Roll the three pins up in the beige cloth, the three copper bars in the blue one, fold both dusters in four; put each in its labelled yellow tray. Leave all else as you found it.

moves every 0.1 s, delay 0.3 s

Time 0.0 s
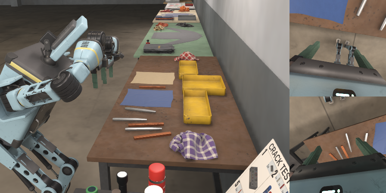C522 R443623595500600500518500598110e420604531 L444643663499600500482500402110e442621733

hold
R500497500 L500497500
R499491500e498490500 L500491500e501497497
R499483500e496481500 L499483500e501491496
R499476500500500499500e496477501 L499477500500500499500e499483497
R500472500e496475503 L500472500e498477498
R500475500e497477503 L500475500e497477499
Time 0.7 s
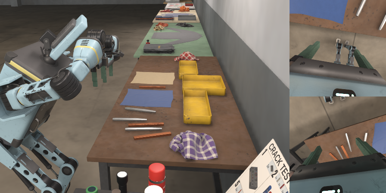C522 R442620595500600500518500598110e420602531 L443640663499600500482500402110e442620733

R500478500e497478502 L500478500e497478500
R500479500e497478501 L500479500e497478500
R500478500e496477501 L500478500e496477500
R500479500e496478502 L500479500e496478500
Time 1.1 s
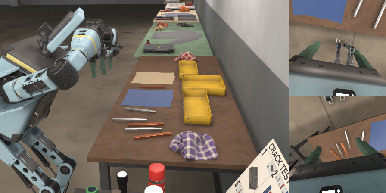C522 R442609595501600500518500598110e418592532 L443629663500600500482500402110e441611732

R501483500e497482501 L501483500e497482500
R501490500e498486500 L501489500e496486501
R501496500500500501500e499492499 L501496500500500501500e497492503
hold
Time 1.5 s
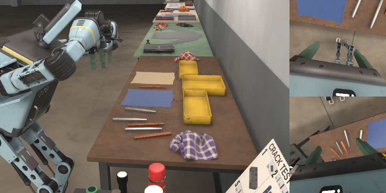C522 R442600595501600500518500598110e417582532 L443620663500600500482500402110e440601732

R501502500
R500498500
hold
hold
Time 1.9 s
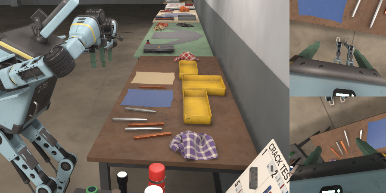C522 R443599595500600500518500598110e416579532 L444618663499600500482500402110e439598732

B507501502
B521503505
B536506508
B548508510
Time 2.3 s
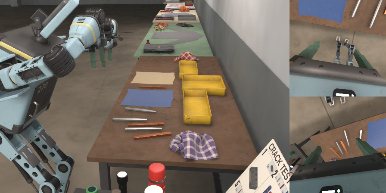C522 R443599595500600500518500598110e416579532 L444618663499600500482500402110e439598732

B555509511
B556510512
B552509512
B543507510
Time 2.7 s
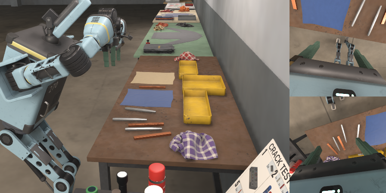C522 R460599597500600500515500599110e432579533 L460618665499600500485500401110e450598734

B530505506
B514502503
hold
hold
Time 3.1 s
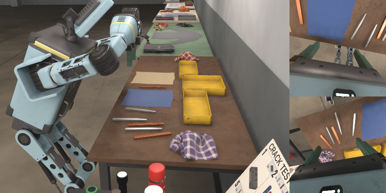C522 R484599601500600500512500599110e458579537 L481618669499600500488500401110e470598738

hold
hold
hold
hold
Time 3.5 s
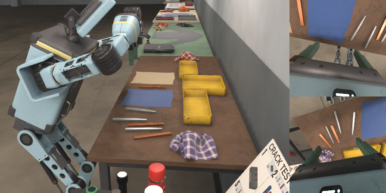C522 R484598601500600500512500599110e462579537 L481618669499600500488500401110e473598738

hold
hold
hold
R498502491e494497489 L501506495500501500496e500497499
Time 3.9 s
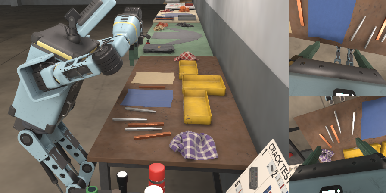C522 R485599601500600500512500599110e462579537 L482618669499600500488500401110e472598738

R495505480e487493477 L502513489500501500487e501494498
R491507467e477490465 L503520482500502500500e501492495
R489509459e469487459 L504526478500503500492e503492492
R489510455e463486457 L505528477500503500500e506492490
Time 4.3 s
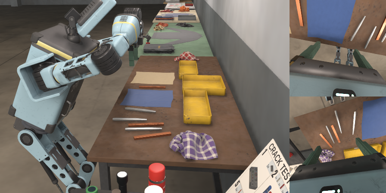C522 R484599599500600499512500599110e461578535 L482620668499600500487500401100e473597738

R489510455e462490461 L505528477500503500491e507499486
R489510456e467501465 L504529477499503499500e509506484
R489510456e471511467 L504530477499503499491
R489510456e472516469 L505528477500503500500
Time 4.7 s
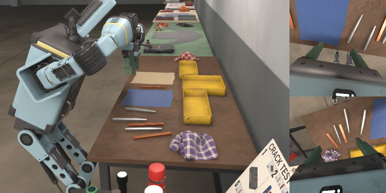C522 R480603581500600500512500599110e449573518 L484631659499600501484500401082e474594735

R488510455e471518471 L505529476500503500492
R488510456e469516474 L505528476500503499500
R488511456 L505529477500503500491
R489510456 L505528477499504500500
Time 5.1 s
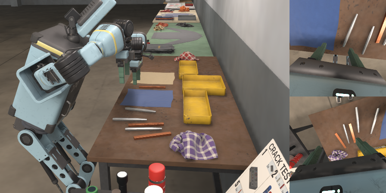C522 R475608562500600500512500599110e435577504 L486644649499600500479500402065e479598727

R490510457 L505528478499503499496
R491508465 L503523481500502499500
R493506475 L502516487500502500500
R497503487 L502508494
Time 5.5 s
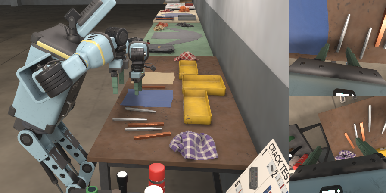C522 R470612543500600500512500599110e422585493 L488656639500600500474500403050e483604717

L501503499
hold
R500500500
L500501500
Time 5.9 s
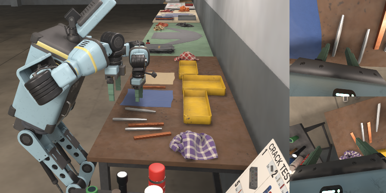C522 R468615534500600500512500599110e414590488 L489662634500600500472500404050e485608712

L499507500
L499514501
L499523501
L499528501
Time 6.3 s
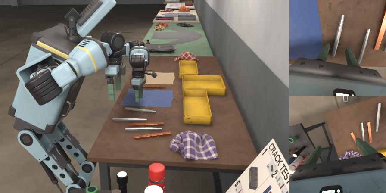C522 R468615534500600500512500599110e414590488 L489663634500600500472500404050e485609712

L499526501e499510500
L499519501
L500510501
L500503500
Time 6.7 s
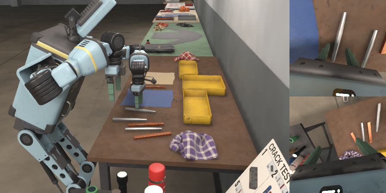C522 R468615534500600500512500599110e414590488 L488673634500600500472500404050e484614712

hold
hold
L500500500
L500501500
L500502500
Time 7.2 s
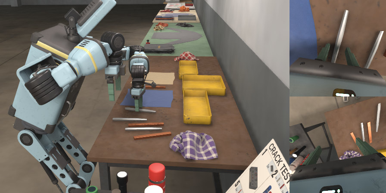C522 R468615534500600500512500599110e414589488 L488677634500600500472500404050e484615712

L500503500
L500503500
L500503500
L500503500
L500503500
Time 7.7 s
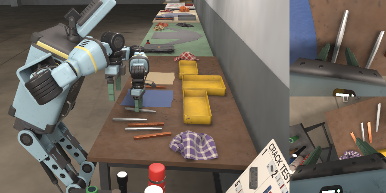C522 R468615534500600500512500599110e414589488 L488677634500600500472500404050e484616712

L500503500
L500503500
L500503500
L500503500
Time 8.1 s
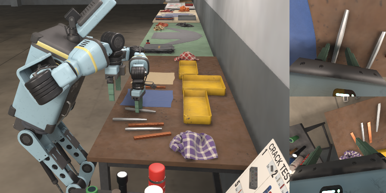C522 R468615534500600500512500599110e414589488 L488679634500600500472500404050e484617712

L500503501
L500503501
L500503500
L500500500
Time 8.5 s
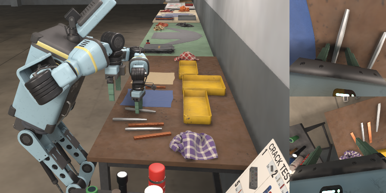C522 R468615534500600500512500599110e414589488 L488680634500600500472500404050e484617712

hold
hold
hold
hold
hold
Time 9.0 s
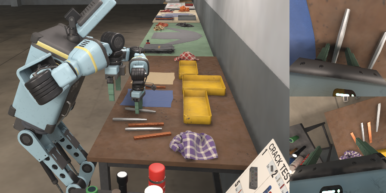C522 R468615534500600500512500599110e414590488 L488680635500600500472500404050e484618712

L500499500500500500460
L500497500500500500460
L500497500500500499460
L500499500500500499473
hold
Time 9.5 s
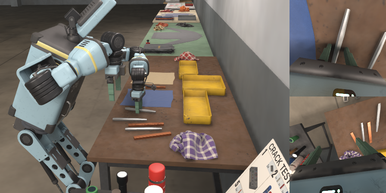C522 R468615534500600500512500599110e414590488 L488680635500600500472500404035e484618712

hold
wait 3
L500490501500499500500
L500478503500498500500
L501467510500496500500
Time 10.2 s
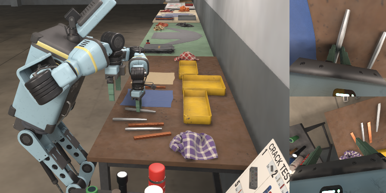C522 R468615534500600500512500599110e414589488 L488679635500600500472500404016e484617712

L501464519500494501500
L502474532500489501500
L502487542500485500500e485491541
L502496549500483500500e480494545
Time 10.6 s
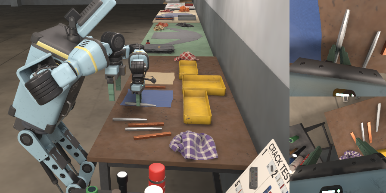C522 R468615534500600500512500599110e414590488 L488669638500600500476500403016e484613714

L503498550500484500500e477497543
L503499550501484501500e474499543
L503498549501484500500e471498541
L503499550500484500500e468498538
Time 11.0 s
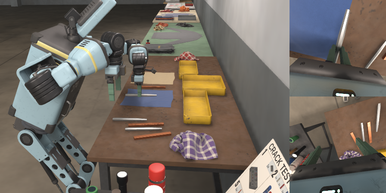C522 R468615534500600500512500599110e414589488 L489664656500600500498500400016e477609731

L503499550500484500500e466498537
L502499550500484500500e464498534
L503498550500483500500e463497531
L503498550500483500500e463497527
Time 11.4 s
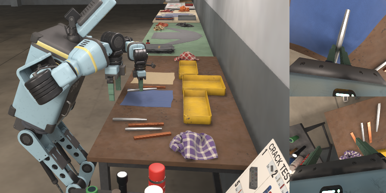C522 R468615534500600500512500599110e413589488 L490664678500600500522500403016e464608749

L503499550501484501500e465498523
L503498550501484500500
L503499550500484500500
L503499549500484500500
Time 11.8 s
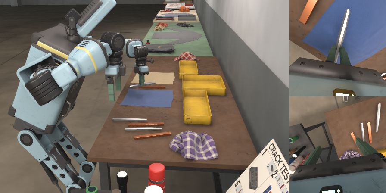C522 R468615534500600500512500599110e414590488 L492664700500600499546500411016e448608762

L503498550500484500500
L503498550501484500500
L503498550501483500500
L503498549500484500500
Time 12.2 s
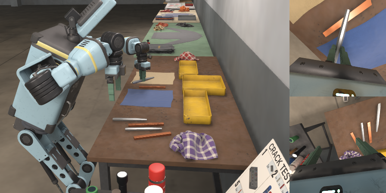C522 R468615534500600500512500599110e414590488 L493663721500600499566500425016e434607770

L503499550500484500500
L503499551500484500500
L503498550500484500500
L503498549501484500500
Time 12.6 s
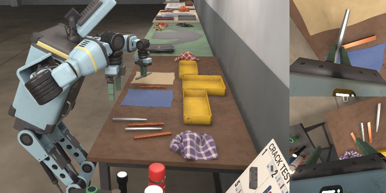C522 R468615534500600500512500599110e414590488 L494663743499600499582500443016e423606773

L503498549501483500500
L503498549500483500500
L503498548500485499500
L502499540501488499500
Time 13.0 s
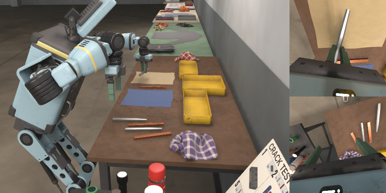C522 R468615534500600500512500599110e414590488 L495663765499600500594501465016e419606774

L501499528501491500500
L501499514501495500500
L501499504
L501499500500500500500
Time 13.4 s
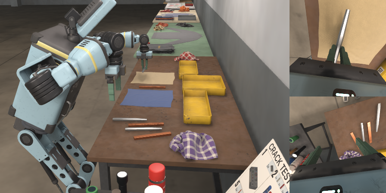C522 R468615534500600500512500599110e414590488 L496662784500600499599500485016e419606774

L500499499
L500500499
L501505500
L502512500
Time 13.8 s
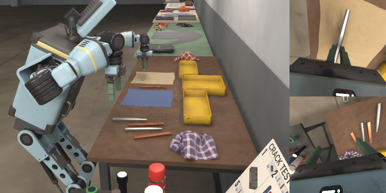C522 R468615534500600500512500599110e414590488 L497662786500600500599500488016e420606774

L504521500
L504526501
L504523501
L503515501
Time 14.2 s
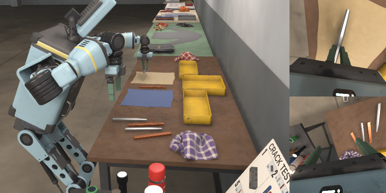C522 R468615534500600500512500599110e414590488 L497666786500600499599500488016e420606773

L501507500
L500502499
hold
L500499500
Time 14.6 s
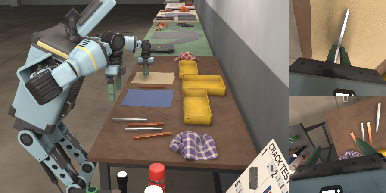C522 R468615534500600500512500599110e414590488 L499675787500600500599500488016e423608773

hold
L500500500
L500501500
L500502500
L500502500
L500502500
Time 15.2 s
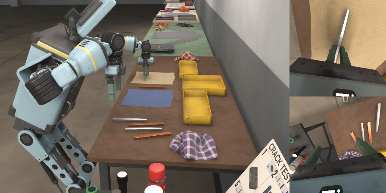C522 R468615534500600500512500599110e414590488 L499676787500600500599500488016e423608773

L500502499
L500502499
L500502500
L500502500
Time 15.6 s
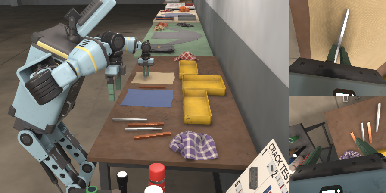C522 R468615534500600500512500599110e414590488 L499677787500600500599500488016e423608773

L500502500
L500502500
L500502500
L500502500
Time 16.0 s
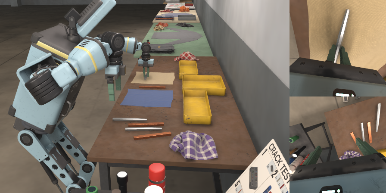C522 R468615534500600500512500599110e414590488 L499678787500600500599500488016e424608773

L500502500
L499502500
L500499500
hold
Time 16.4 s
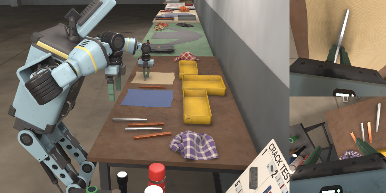C522 R468615534500600500512500599110e414590488 L499679787500600500599500488016e424608773

hold
hold
hold
hold
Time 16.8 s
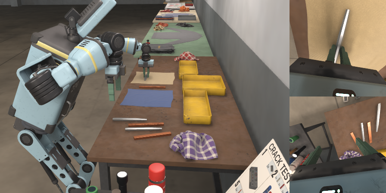C522 R468615534500600500512500599110e414590488 L499679787500600500599500488016e424608773

L499500500500500500515
L499500500500500500510
hold
hold
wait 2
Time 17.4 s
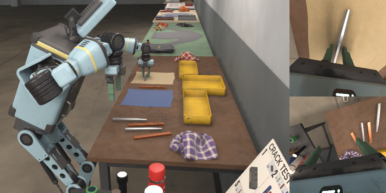C522 R468615534500600500512500599110e414590488 L499679787500600500599500488029e424608773

L500489500
L500477498500500500503
L499468489500502500500
L497466477500505500504
L495476464501508500500
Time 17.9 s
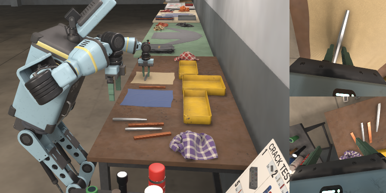C522 R468615534500600500512500599110e414590488 L499676787500600500599500488026e423608773

L493489453500511500500
L493497448500513500500
L492500448500513500500
L492501447499513501500
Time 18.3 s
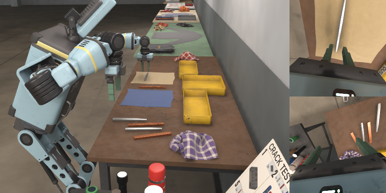C522 R468615534500600500512500599110e414589488 L497665774500600500598500479031e420606774

L493500448499512501504
L494500447500512500500
L493500448500512500504
L493500448499513500500
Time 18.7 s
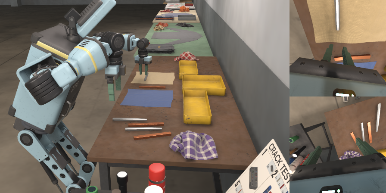C522 R468615534500600500512500599110e414590488 L494664752500600500592500460031e419605774

L493499448499513501500
L493500448500512501500e527504492
L493500448500512500503
L493499448500513500500
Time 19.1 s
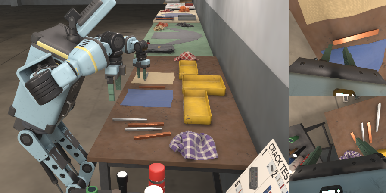C522 R468615534500600500512500599110e414590488 L491664732501600500584500446035e425607772

L493500448499513500500
L494499448499512500500
L493499448500512500503e540505475
L493500447500512500500e540504473
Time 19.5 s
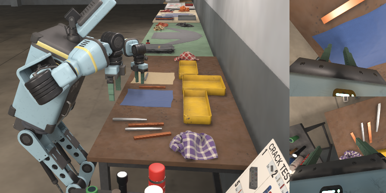C522 R468615534500600500512500599110e414589488 L488664706500600501571500429038e437610768

L493499448499512500500
L493499448499512501500
L493499448500513500503
L493500447500513500500
